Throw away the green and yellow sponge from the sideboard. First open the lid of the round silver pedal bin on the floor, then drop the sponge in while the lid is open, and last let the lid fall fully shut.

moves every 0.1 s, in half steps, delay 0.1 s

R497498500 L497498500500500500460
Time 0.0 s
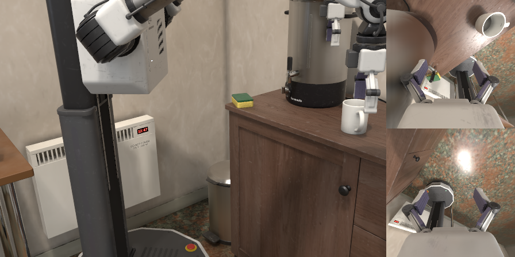C521 R596578467500600500483500401096e526487479 L617564589500600500483500401096e543481602

L481514491500498503460
L456536477499496507460
L430556467499496513460
L416562465499494516460
L408566468500492518460
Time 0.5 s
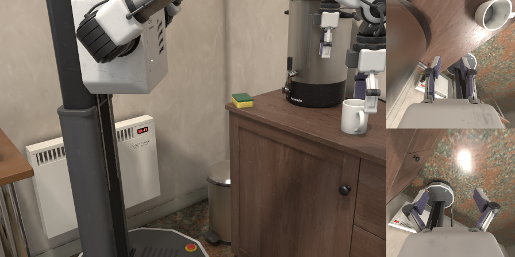C521 R596577467500600500483500401096e526487479 L608572584494600500485499401038e542480598

L405566477501490517470
L403566486502488515500
L402566493502486515500
L402564501504486514500
L403562507505486512500
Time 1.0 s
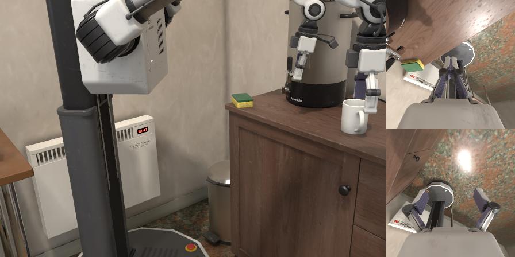C521 R596577466500600500483500401096e526487479 L584589580481598500496500400000e539479591

L400562516505486512500
L401560521506486511500
L401558527508486509500
L401558533507488507500
L404556538507488507500
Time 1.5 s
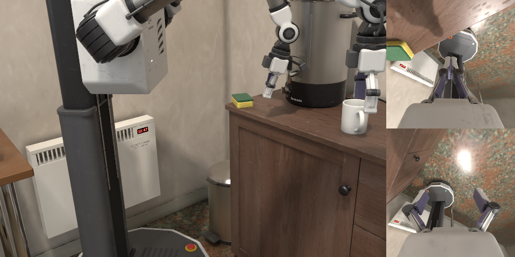C521 R596577466500600500483500401096e526487479 L560605584472596503508505400000e539481586

L405554541509488505500
L408552544509488502500
L409552548507490501500
L409554551507492501500
L411556552507494498500
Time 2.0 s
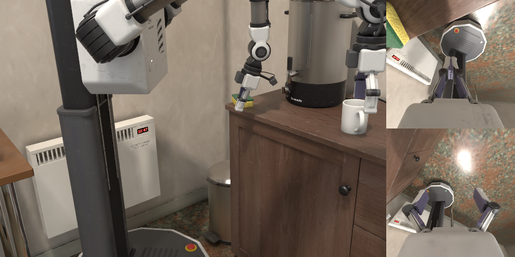C521 R596577466500600500483500401096e526487479 L537619595469595506517512402000e544488588

L417562554505494494500
L420570554504496490500
L431578551499498486500
L443584549498498482500
L457590548496496478500
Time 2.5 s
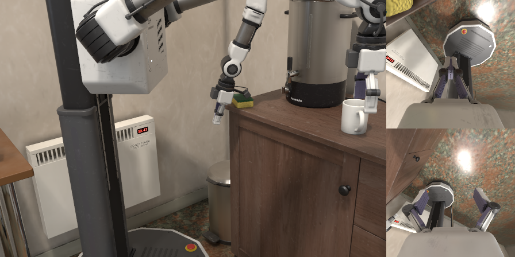C521 R596577467500600500483500401096e526487479 L518636609476597507522512403000e556507601

L469594550497496473500
L479596554497496470500
L488596559498494469500
L491592564501494469500
L493586571505494467500
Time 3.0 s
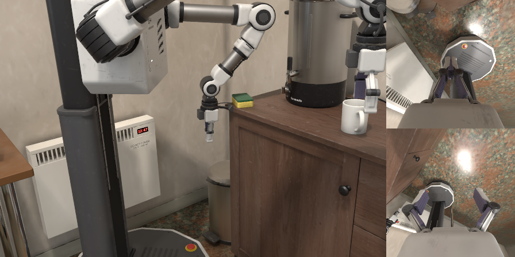C521 R596577467500600500483500401096e526487479 L511660622498600503528504404000e560541624

L493580577505494467500
L492574581505496467500
L488570586507498468500
L484566593508500467500
L483558594507502468500
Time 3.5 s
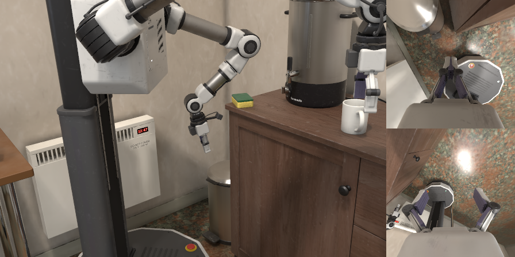C521 R596577467500600500483500401096e526487479 L509680643524597508532500405000e550568643

L480554597507504468500
L479550596507506468500
L476548596504510469500
L475544585501514472500
L476538572499514477500
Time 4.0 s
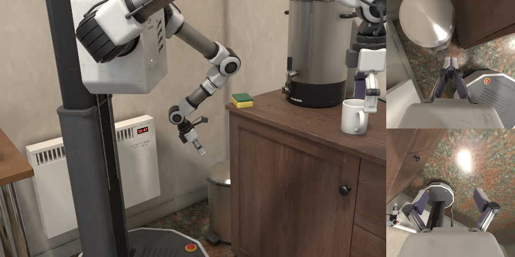C521 R596577467500600500483500401096e526487478 L504693667550586509526495404000e533588656

L483524546498512485500
L491510522
hold
hold
hold
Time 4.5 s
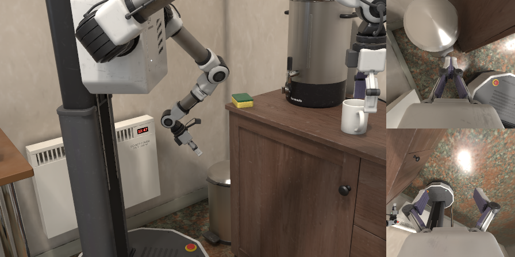C521 R596577467500600500483500401096e526488478 L501698675558581505519492402000e522597660

R497500500
R497510500e503516500 L499510499e501510499
R496526499e503534500 L499526499e501528499
R497544497e503548500 L499542499e501542499
R499552499e504554498 L499550499e498550496
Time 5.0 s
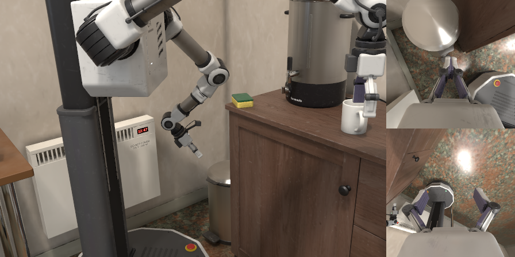C521 R596581467500600500483500401096e526490479 L501702675558582505520492402000e521599660

R499552499e506554500 L499552499e498550493
R496546499e503550500 L499546499e500546497
R496530499e500544500 L499530499e507534507
R497512497 L500512500e508516509
hold
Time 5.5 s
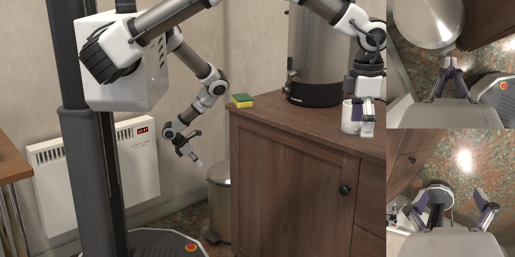C521 R596592467500600500483500401096e526501479 L501713675558582505520492402000e521611659

L500498500
hold
hold
L499504501501500499500
L500536508508496491500
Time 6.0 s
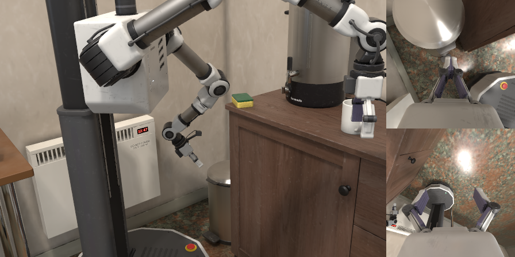C521 R596592467500600500483500401096e526502478 L501713675558582505520492402000e522612660

L501572514515492484500
L496596502517486478500
L494604486516480476500
L499606477515478484500
L507600480512476492500
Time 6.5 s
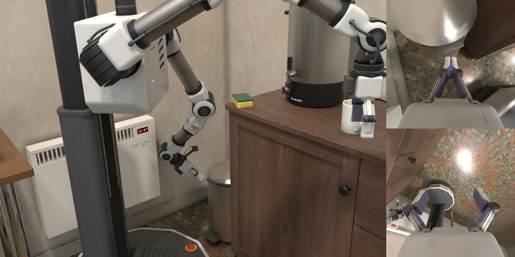C521 R596592467500600500483500401096e526502478 L501733676568571519528499404000e507629645

L524576492510480498500
L536552505507486498500
L543524515505492497500
L541502517504496496500
L525472514504502493500
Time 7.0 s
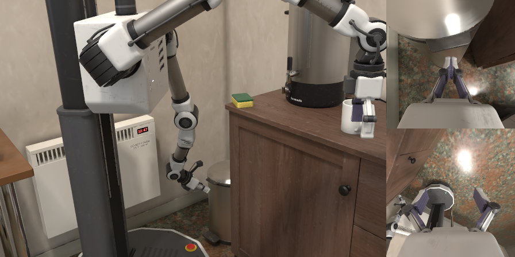C521 R596592467500600500483500401096e526503478 L509748676568566532540504408000e489639637

L510448509502508489500
L503424505498516485500
L508408509496522483500
L518394519496524483500
L527390527495522485500
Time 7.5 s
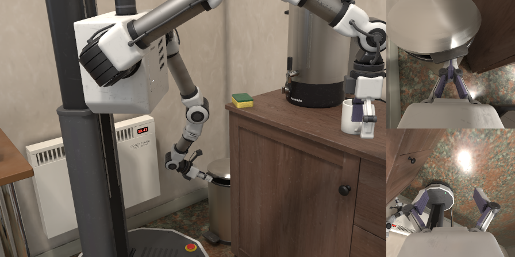C521 R596592467500600500483500401096e526503478 L512732678577559524529500404000e501634641

L534388531497518489500
L539388532497514492500
L544392534
L550394540
L556402545
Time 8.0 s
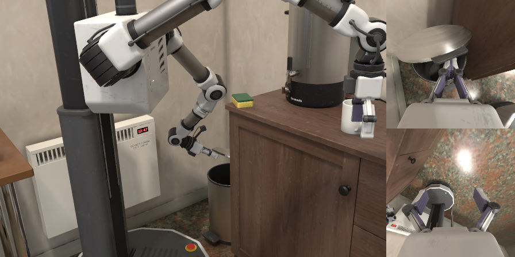C521 R596592467500600500483500401096e526502479 L521705686583555513519496402000e518616658

L562408550
L570416557
L576424559
L580434563
L582444565498502496500
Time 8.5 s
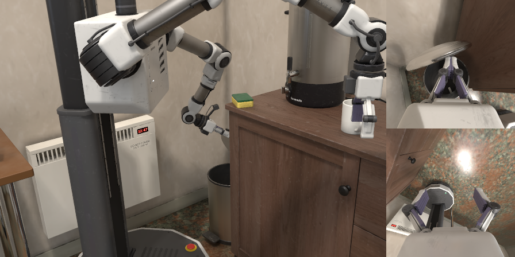C521 R596592467500600500483500401096e526502478 L538684700583554513518496402000e525587679

L577456564
L573466562
L566474556
L551478542500498500540
L506474505503494500540
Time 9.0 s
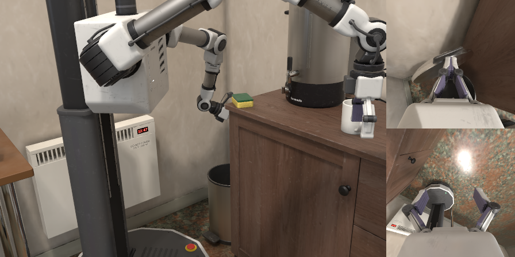C521 R596592467500600500483500401096e526502478 L557676715584553512517494402000e521572688

L464468471504490498540
L452462457505480497540
L461462460508470500540
L469462462507464504532
L469460459507460507500
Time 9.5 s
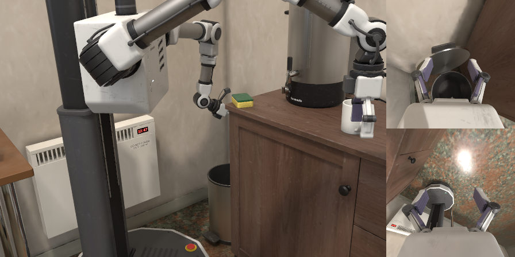C521 R596592467500600500483500401096e526502478 L551668709581552528533499406085e517563694

L469456456506460511500
L468454455505462512500
L468452452502462515500
L469448451500464518500
L470442449497464521500
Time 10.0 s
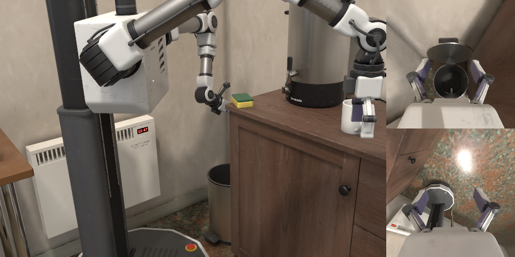C521 R596592467500600500483500401096e526502478 L543657698560559554562508422086e513553697

L470438446496464523500
L470434444493466523500
R499500499 L473428443493468523500
L475424443490468523500
L478420446489466522500
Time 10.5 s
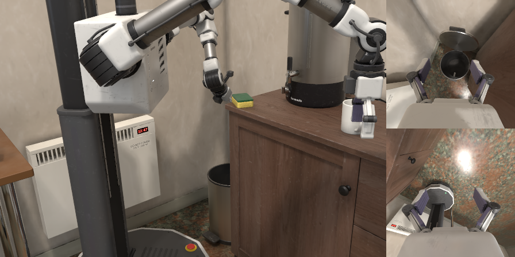C521 R596592467500600500483500401096e526503478 L537642684530572563580518442086e509544698

L483418444486466519500
L485418444485466516500
L489418440484464515500
L492422437482462511500
L497428431482462505500
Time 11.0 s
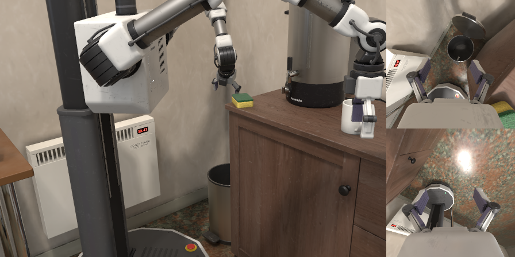C521 R596592467500600500483500401096e526503478 L534622669501582557590524464086e516523690

L501436426480462501500
L505444422480462495500
L511450416478462491500
L518456411478464489500
L523462408478466486500
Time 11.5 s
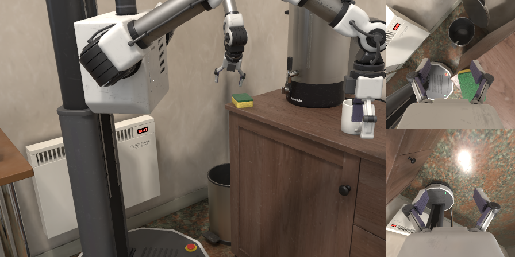C521 R596592467500600500483500401096e526502479 L535608649487591540598518490086e521495669

L529468405476468482500
L533472406476470479500
L534480420479476481500
L529484437483480483500
L519490461489488488500
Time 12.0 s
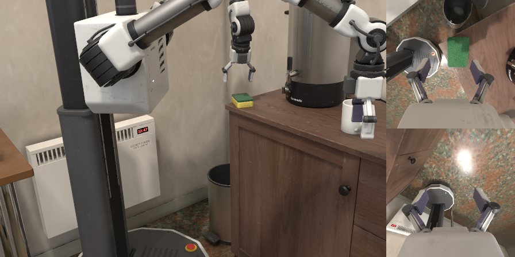C521 R596592467500600500483500401096e526502479 L543601628494598521599503512086e521478642

L507496483494494495500
L501500496
hold
R497498500
hold
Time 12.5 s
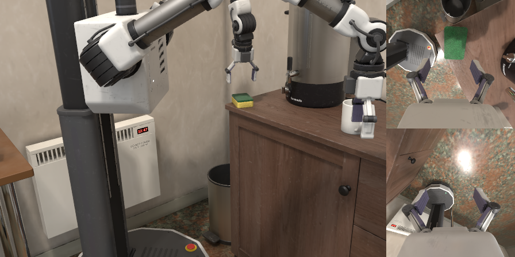C521 R596592467500600500483500401096e526502479 L545600624497598517599500516086e520475636

hold
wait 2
L496498502
L494498500
hold
hold
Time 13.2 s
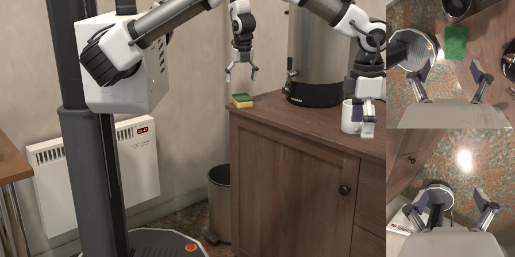C521 R596592467500600500483500401096e526502479 L544600624497598517599500516086e520475636

hold
L504526517
L509556532
L509582538
L505590534500500497500
L500580521
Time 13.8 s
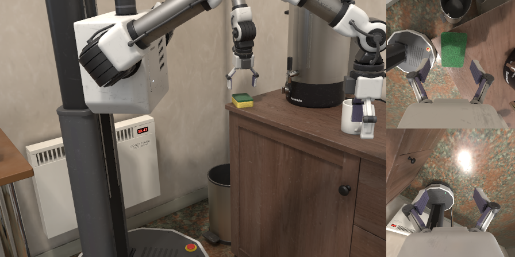C521 R596592467500600500483500401096e526502478 L546610629496598517599501516086e527484645

L495560512
L495532503
hold
hold
L497498500500500500461
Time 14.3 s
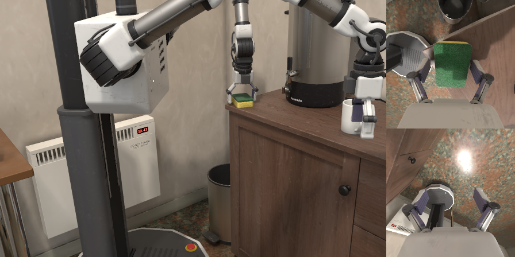C521 R596592467500600500483500401096e526502479 L546623632498599517599500516086e536496649

hold
hold
hold
L497496500
L500468500
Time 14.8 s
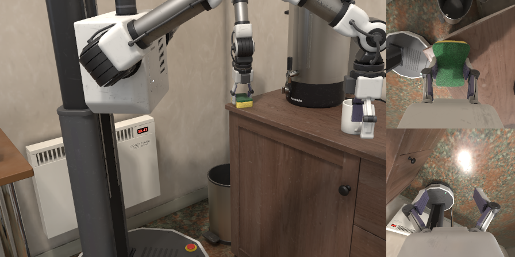C521 R596592467500600500483500401096e526502479 L546623632498599517599500516051e536495649

L503436500501500499496
L499422499
L493428496500500500500
L493456496
L496482499
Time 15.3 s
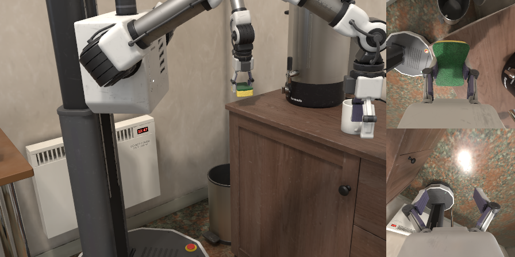C521 R596592467500600500483500401096e526502479 L546609632499599517599499516049e525486652

hold
hold
hold
hold
hold
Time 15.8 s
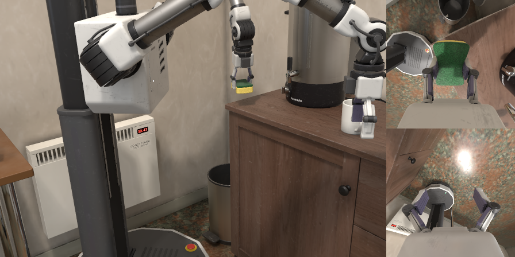C521 R596592467500600500483500401096e526502479 L546607632498599517599499516049e523484652

hold
L482502529508508509500
L464504562515516516500
L451510582521522521500
L448514585521526521500
L448522579521528524500
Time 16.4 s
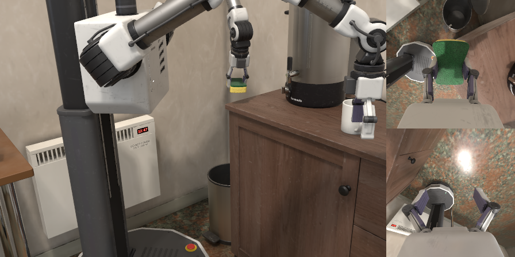C521 R596592467500600500483500401096e526502478 L540608642491596525599507508049e520491665

L450530574520530523500
L454540566521532521500
L457550563521534519500
L464564559519536512500
L469578558517538507500
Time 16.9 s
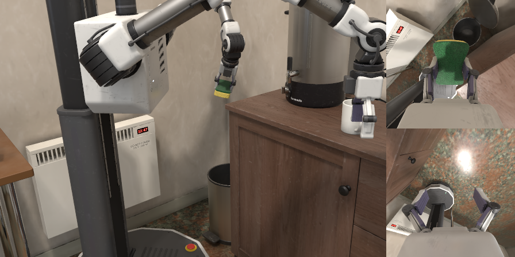C521 R596592467500600500483500401096e526502478 L529617660483589543595526485049e517510684

L479592556517536502500
L487600553514534496500
L496606550509532492500
L500606548506530490500
L504604549504528487500
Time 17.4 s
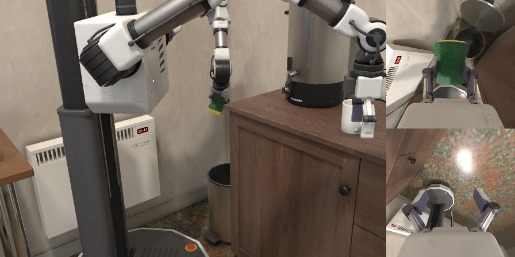C521 R596592467500600500483500401096e526502478 L525641674497582557587530461049e523532688

L507606549502528486500
L508606548499528486500
L511606545495528488500
L511604545494528489500
L511604545492530491500
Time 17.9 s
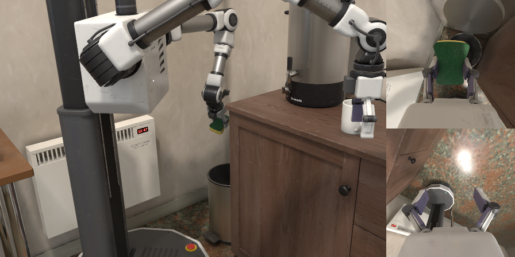C521 R596592467500600500483500401096e526502479 L528668686520580556578522442049e534552681

L514604542492530491500
L516606539490532491500
L522606533487534494500
L526606528486534495500
L528608520486534495500
